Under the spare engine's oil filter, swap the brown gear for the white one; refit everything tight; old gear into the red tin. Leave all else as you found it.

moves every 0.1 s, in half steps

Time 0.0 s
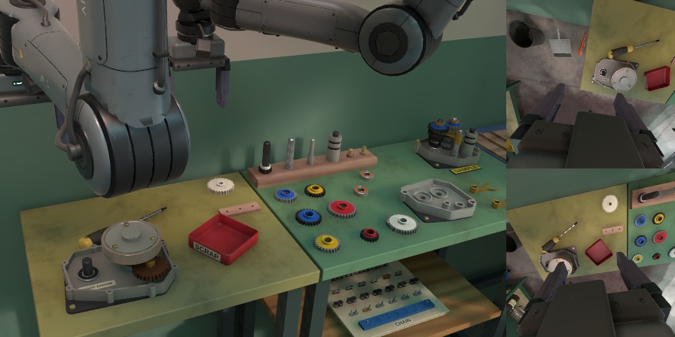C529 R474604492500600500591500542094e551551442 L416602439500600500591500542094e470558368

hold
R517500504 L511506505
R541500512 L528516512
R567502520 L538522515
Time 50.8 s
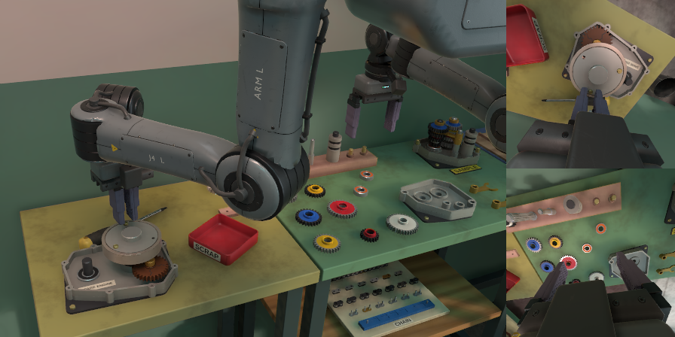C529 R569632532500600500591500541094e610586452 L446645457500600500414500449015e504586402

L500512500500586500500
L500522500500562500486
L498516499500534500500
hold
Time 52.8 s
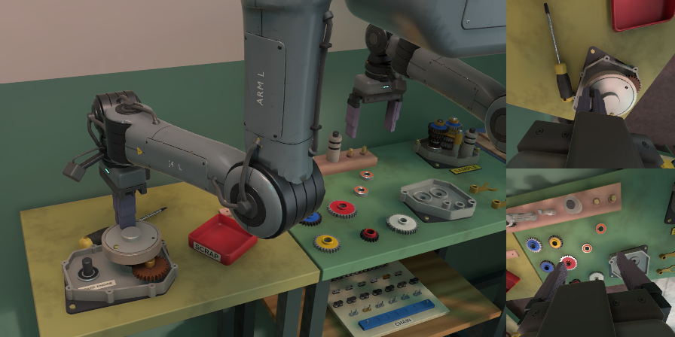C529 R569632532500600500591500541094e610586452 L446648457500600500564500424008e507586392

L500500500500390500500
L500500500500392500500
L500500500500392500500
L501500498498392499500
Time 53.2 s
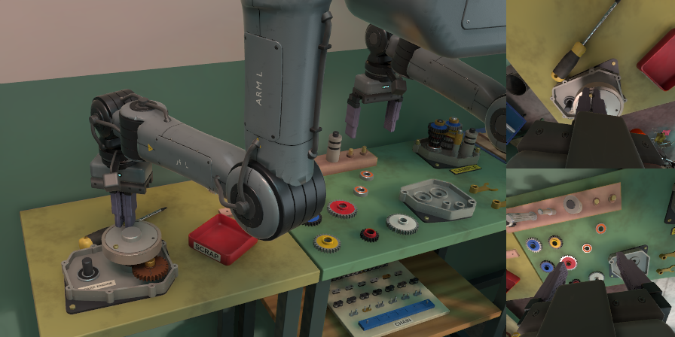C529 R569632532500600500591500541094e610586452 L446648457500600501600500496008e507586391

L501500498498390499500
L500500500500390500500
L500500500500390500500
L500500500500392500500
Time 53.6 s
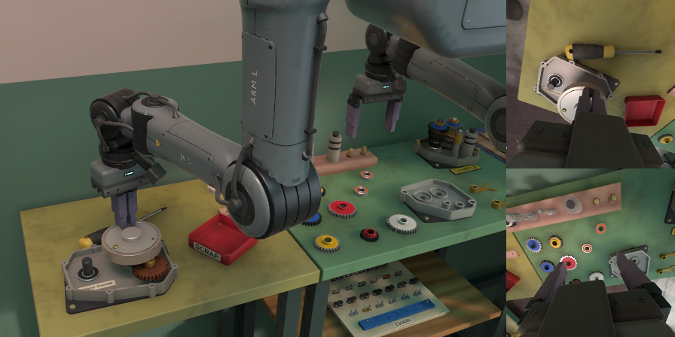C529 R569632532500600500591500541094e610586452 L446648457500600500577500564008e506586391

L500500500500392500500e484502516
L500500500500390500500
L502500501500390500500
L500500500500390500500
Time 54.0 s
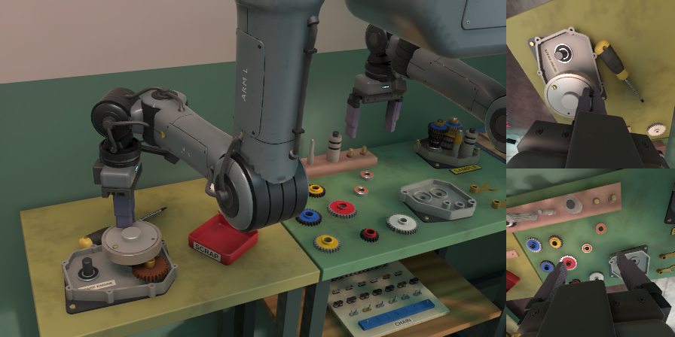C529 R569632532500600500591500541094e610586452 L446648457500600500503500600008e503586395

L500500500500392500500
L500500500500392500500
L499500502500392500500e497500515
L499500502500390500500e505500503
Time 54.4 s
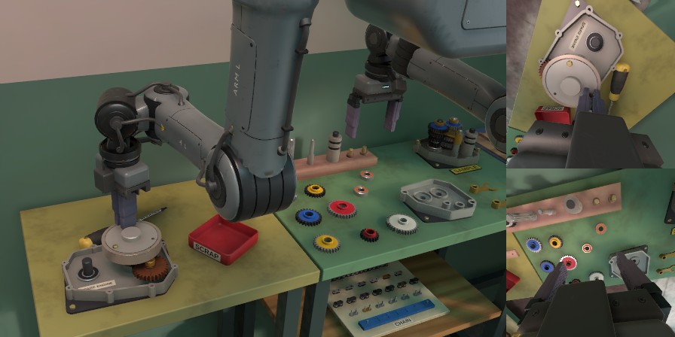C529 R569632532500600500591500541094e610585452 L446648457500600500422500562008e500586399

L500500500500390500500e504502498
L500500500502390501500e502502501
L500500500500390500500e502502501
L500500500500390500500e503500500
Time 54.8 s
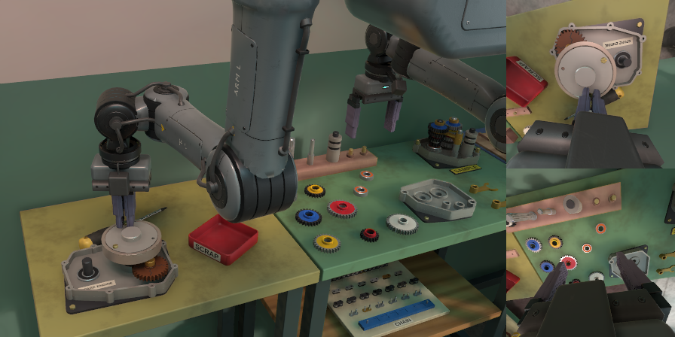C529 R569632532500600500591500541094e610586452 L446648457500600500401500483008e500586398

L500500500500390500500e504500501
L502500501500398500510e501500498
L500500500500438500507
L500500500500478500500
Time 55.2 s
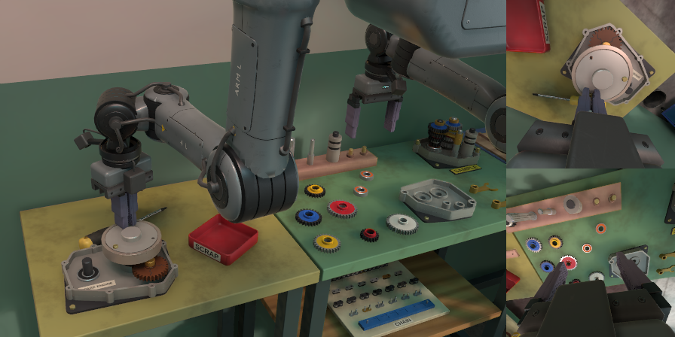C529 R569632532500600500591500541094e610586452 L446648457500600500434500425008e500586398

hold
hold
hold
hold
hold
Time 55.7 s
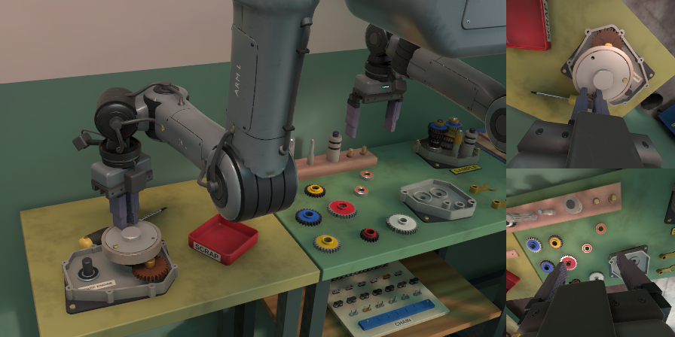C529 R569632532500600500591500541094e610586452 L446648457500600500435500424015e500586398

L499488502500540500500
L499480502500580500500
L498486499500598500500
L500494500500604500500
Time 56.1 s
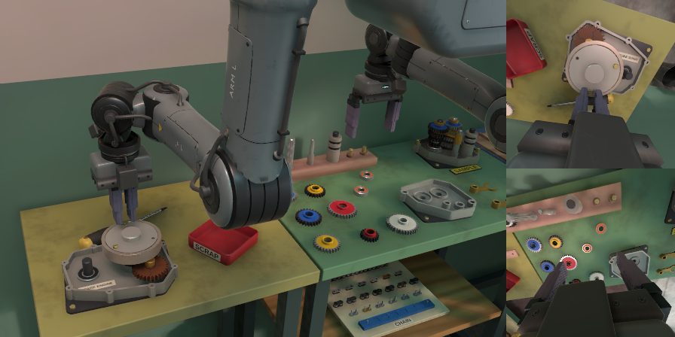C529 R569632532500600500591500541094e609586452 L446646457500600500411500454015e499586394

L502500501500606500500
L500500500500606500500
L501500498501606498500
L500500500501606498500
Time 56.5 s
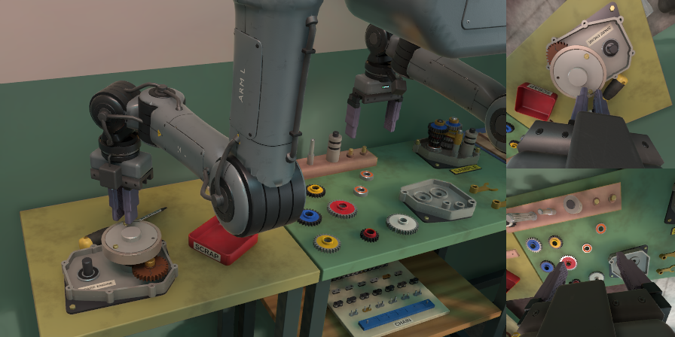C529 R569632532500600500591500541094e610586452 L446645457500600500409500542015e503586391

L500500500502606501500
L500500500502608501500
L500500500500608500500
L499500502500606500500
